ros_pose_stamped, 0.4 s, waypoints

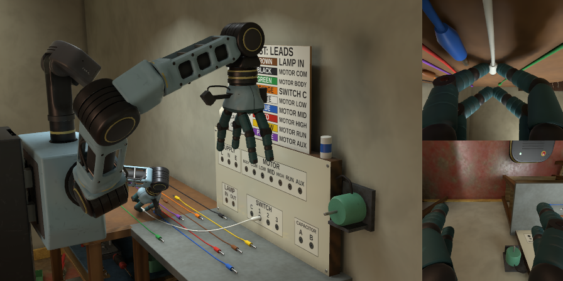R 320 -419 443, 0 0 -100, 0 100 0, 112, tips 19 -66 131, 19 66 131, -19 66 131, -19 -66 131. L 450 559 27, -5 76 -64, -100 -6 0, 7, tips 18 12 130, 19 -11 130, -19 -6 128, -19 7 128. Base. Camera -242 -1355 691, 45 87 -20, 88 -47 -3
right_pose: {position: {x: 0.3201, y: -0.4188, z: 0.4434}, orientation: {x: 0.000, y: -1.000, z: -0.001, w: 0.001}}
right_gripper: {position: 0.1117}
right_thumb: {thumb_x: 0.0186, thumb_y: -0.0658, thumb_z: 0.1312}
right_index: {index_x: 0.0186, index_y: 0.0657, index_z: 0.1312}
right_middle: {middle_x: -0.0186, middle_y: 0.0657, middle_z: 0.1312}
right_ring: {ring_x: -0.0186, ring_y: -0.0657, ring_z: 0.1312}
left_pose: {position: {x: 0.4502, y: 0.5594, z: 0.0271}, orientation: {x: -0.660, y: 0.622, z: 0.307, w: 0.289}}
left_gripper: {position: 0.0072}
left_thumb: {thumb_x: 0.0182, thumb_y: 0.0119, thumb_z: 0.1296}
left_index: {index_x: 0.0186, index_y: -0.0114, index_z: 0.1297}
left_middle: {middle_x: -0.0186, middle_y: -0.0055, middle_z: 0.1278}
left_ring: {ring_x: -0.0186, ring_y: 0.0067, ring_z: 0.1276}
base: {forward: 0.0000, left: 0.0000, turn_left: 0.000}

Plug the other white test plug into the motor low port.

right_pose: {position: {x: 0.3203, y: -0.4184, z: 0.4436}, orientation: {x: 0.000, y: -1.000, z: 0.000, w: 0.001}}
left_pose: {position: {x: 0.4499, y: 0.5595, z: 0.0566}, orientation: {x: -0.659, y: 0.622, z: 0.308, w: 0.288}}
left_gripper: {position: 0.0000}
left_thumb: {thumb_x: 0.0182, thumb_y: 0.0100, thumb_z: 0.1297}
left_index: {index_x: 0.0186, index_y: -0.0074, index_z: 0.1288}
left_middle: {middle_x: -0.0186, middle_y: -0.0066, middle_z: 0.1289}
left_ring: {ring_x: -0.0186, ring_y: 0.0077, ring_z: 0.1286}
base: {forward: -0.0001, left: 0.0000, turn_left: 0.000}
